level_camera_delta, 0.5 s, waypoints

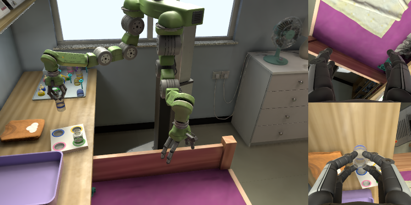R -553 804 1284, 0 100 1, 100 -1 8, 9, tips 19 -11 146, 18 14 146, -18 14 146, -18 -12 146. L 131 783 819, 0 100 0, -78 0 -62, 126, tips 18 74 147, 18 -74 147, -18 -74 147, -18 74 147. Base. Camera 977, 2 54 84, 100 -3 0

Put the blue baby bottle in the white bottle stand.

R521511356499494501491t500511495i502486494m502485494r502514494 L500500500 B500500500
